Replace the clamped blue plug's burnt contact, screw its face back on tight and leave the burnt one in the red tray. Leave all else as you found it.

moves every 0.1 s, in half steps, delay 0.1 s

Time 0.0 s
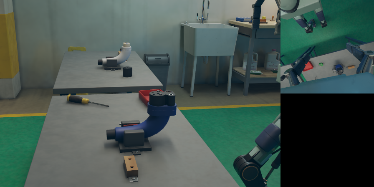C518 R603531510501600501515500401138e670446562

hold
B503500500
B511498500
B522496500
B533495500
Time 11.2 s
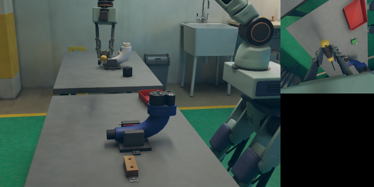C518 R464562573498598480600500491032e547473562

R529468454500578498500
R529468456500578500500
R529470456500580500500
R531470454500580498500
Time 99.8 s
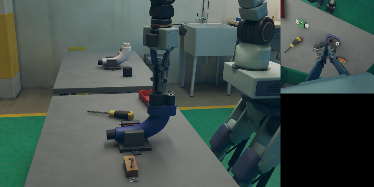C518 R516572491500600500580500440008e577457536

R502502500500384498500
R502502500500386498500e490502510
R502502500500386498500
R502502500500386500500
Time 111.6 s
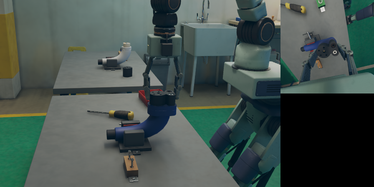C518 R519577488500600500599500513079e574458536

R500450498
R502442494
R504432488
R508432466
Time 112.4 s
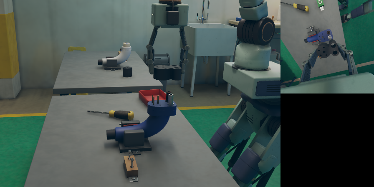C518 R522556477500600500599500514079e579456536

R521576412
R521578420498498502500
R519584428
R515596446
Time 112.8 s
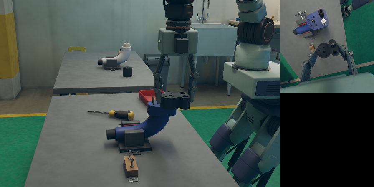C518 R527572458500600501599500515079e572465522

R510606464e481550448
R506600480e483544458
R502586490e484540468
R502564496500498500500
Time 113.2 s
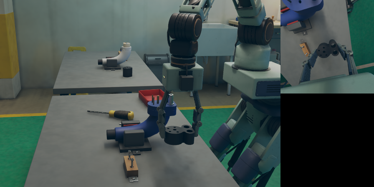C518 R529594449500600500599500515079e568476511

R502548498
R500538500
R498538500
R500538502
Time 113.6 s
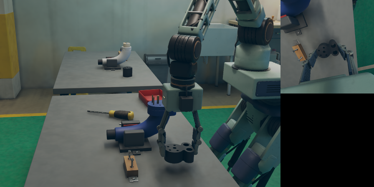C518 R529606448500600500599500516079e565482507

R500534500
R500520502
hold
hold
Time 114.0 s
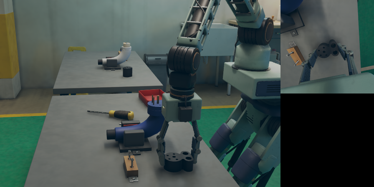C518 R529612448500600500599500516079e564486505

R500504500
R500502500500500500519
hold
hold
R500498500
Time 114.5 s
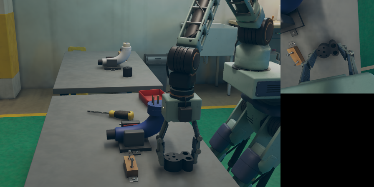C518 R529612448500600500599500516087e563486505

hold
hold
R500494500
R500472500
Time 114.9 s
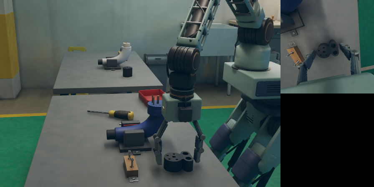C518 R529612448500600500599500516098e564486505

R500444502
R498418508
R498404514500500500460
R498392524500500500460
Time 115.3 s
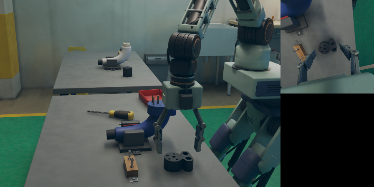C518 R529601449500600500599500516098e566479509

R497386538500500500460
R493398564500500498460
R491412586502498498460
R489420598502498500472
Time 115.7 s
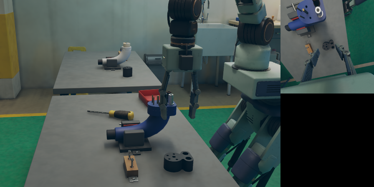C518 R528578458500600499599500516060e572466522

R491424600
R489430604
R489448602502498498500
R493504580
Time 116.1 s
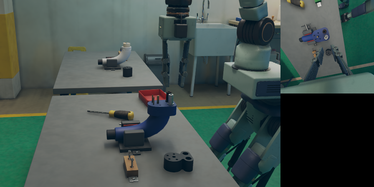C518 R526561479499600499599501517032e581455538

R495560552
R496578526
R498564512
R500552504
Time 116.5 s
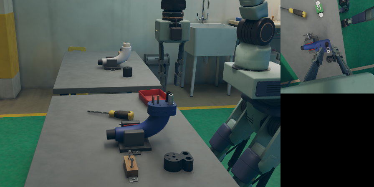C518 R525569492500600500598500517032e581454542

R500546502500500500468
R500528500
hold
hold
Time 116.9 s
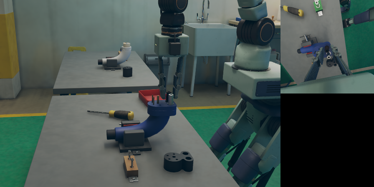C518 R525578493500600500598500518022e577456540

hold
hold
hold
hold
R500472500
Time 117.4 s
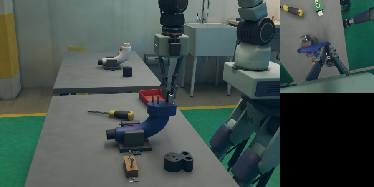C518 R525578493500600500598500518015e577456540

R500444500
R500430504
R498434514500502500500
R495446546500510500500
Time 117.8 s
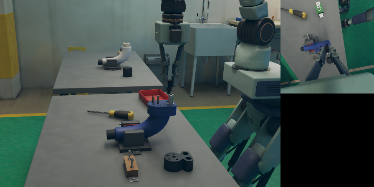C518 R525567493500600500598500517015e581454543

R495464582500516500500
R493490608500520498500
R492510616500522498500
R490522616502522500500
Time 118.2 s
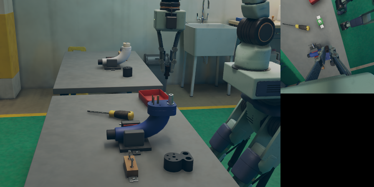C518 R523561512500600499600500505015e589450551

R492526616502522500500
R494526616502524500500
R492526618502524500500
R492526620502522500500
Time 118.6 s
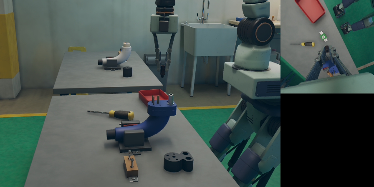C518 R521567537500600499599500487015e591449556

R492526618502522500500
R492528618502524500500
R492530616502524500500
R492538612502522500500e462510511
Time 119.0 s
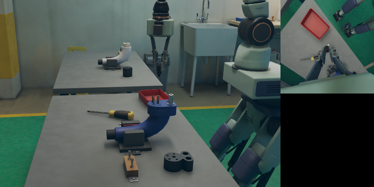C518 R519573563500600499595499470015e589449561

R493552604502522500500e448514511
R493570586502520502500
R495580570502518502500
R499572546502514500500
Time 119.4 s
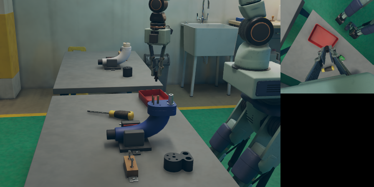C518 R518586584500600499590499456015e577453564

R498554526502510500500
R498530512
hold
hold
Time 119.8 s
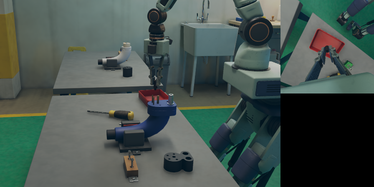C518 R517596589500600500587499450015e567458567

hold
hold
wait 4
R498500500
hold
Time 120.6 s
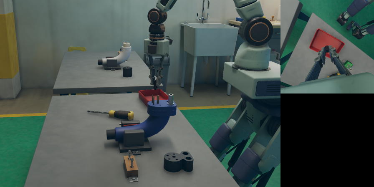C518 R517596589500600500587500450015e567458567

hold
hold
R492518494
R484538488
R486550490502500502500
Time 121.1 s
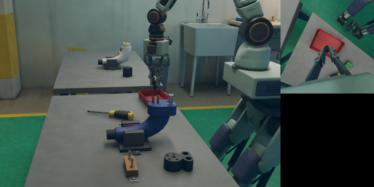C518 R517597589500600500587500450015e566458567

R496548496
R502540500
R502530502
R500516500
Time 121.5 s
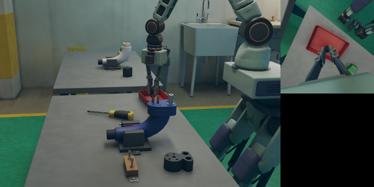C518 R515607587500600500587501450015e558464568

hold
hold
R502502500
R502502500500500500517
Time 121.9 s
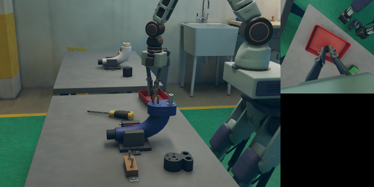C518 R515608587499600500587501450015e557464569

R500500500
R500500500
hold
R500494500
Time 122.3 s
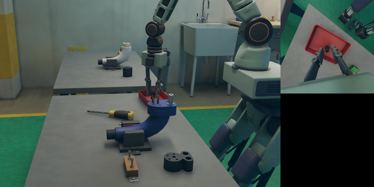C518 R515609587499600500587501450032e557464569

R500472500
R500446498
R502432482498492498500
R501434460500480498500
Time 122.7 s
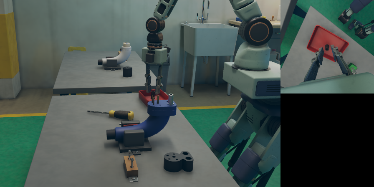C518 R515602587499600501587501450032e562461568

R501452424500466500500
R503472394500456500500
R504484378500452498500
R504490376500450498500
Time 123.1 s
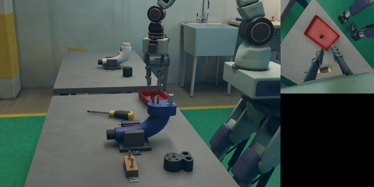C518 R515592572499600500596501472032e572455562

R504498384498452500500
R503506394498456500500
R503520422498466500500
R501532454498478500500e478514476
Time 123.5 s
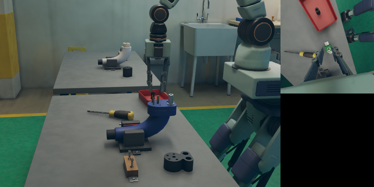C518 R517591547500600501600500507032e573455555

R502524480498490500500e484510484
R500508494
hold
hold
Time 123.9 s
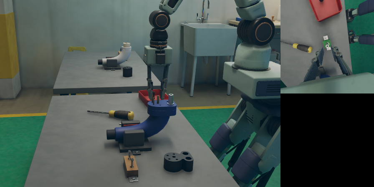C518 R517595541500600500598500517032e570457551

hold
R500520500
R500540500500498498500
R500544502
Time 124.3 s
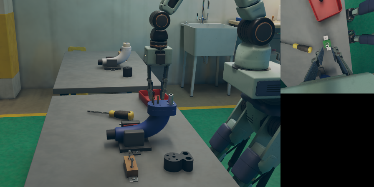C518 R517597541499600500599501517032e569457551

R500538502
R502536500
R500532500
R500518500
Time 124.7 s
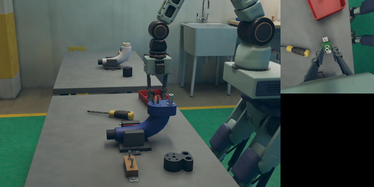C518 R517606541501600500598499518032e562462550

R500506500
hold
R500500500500500500468
hold
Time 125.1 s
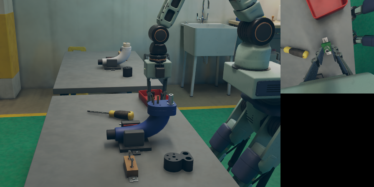C518 R517608541500600500598500518032e560463550

hold
hold
hold
hold
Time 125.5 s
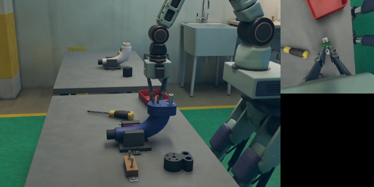C518 R517608541500600500598500518015e560463550

hold
hold
R500474500
R500444498
R502422488
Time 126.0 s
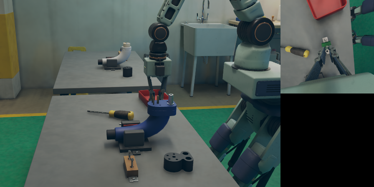C518 R517605541500600500598500518015e562462550

R504412474
R507408454
R509412434500500500500
R511418418
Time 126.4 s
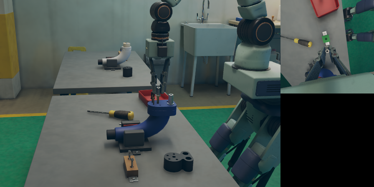C518 R518585533500600500598500518015e575454551

R513426412
R513430410
R513430408
R515430408
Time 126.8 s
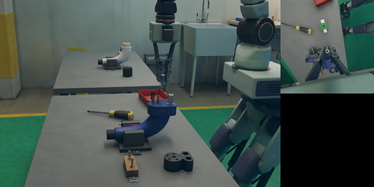C518 R521569514500600500598500518015e585451549

R515440410
R513480420
R509524438
R504546464
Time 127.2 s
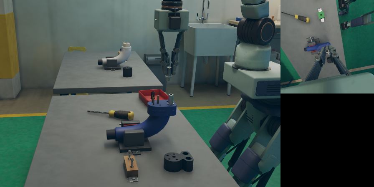C518 R525561496500600501598500518015e586451545

R502548486
R502546498
R500542500
R500526500
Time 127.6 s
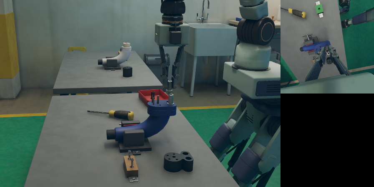C518 R525571493500600500598500518015e581454541

hold
hold
hold
hold
R498508500
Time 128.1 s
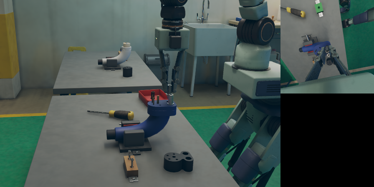C518 R525573493500600500598500518015e580454540

R498516498
R498520498
R500518500
R500518500
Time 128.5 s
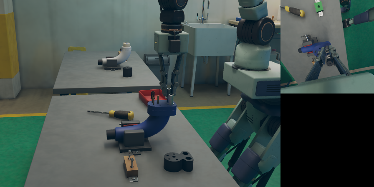C518 R525576493500600500598500518015e578455539

R500520500
R500512500
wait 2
R500504500
R500502500500502500515
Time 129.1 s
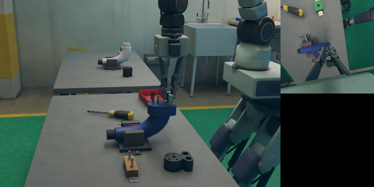C518 R525579493500600500598500518015e577456538

hold
R500502500500500500500
hold
R500494500
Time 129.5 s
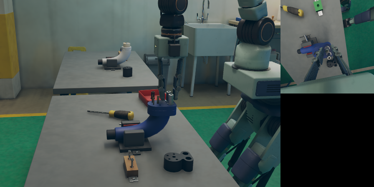C518 R525579493500600500598500517030e577456538

R500472500
R500448498
R502428492
R502424482500500500540
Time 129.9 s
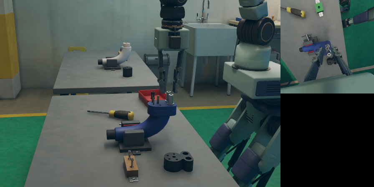C518 R525571492500600500598500517030e580455540

R505442452500500500540
R507474424502500500540
R509518406502500498540e475528442
R511550400500500500540
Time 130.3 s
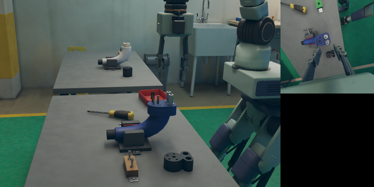C518 R526561480500600500598500517060e582454539

R511564400500500500531
R511566404
R509576414
R507586428
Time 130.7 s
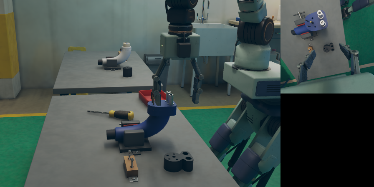C518 R528575459501600501599499517098e574464523

R505596450
R504600468
R502586482
R500562490
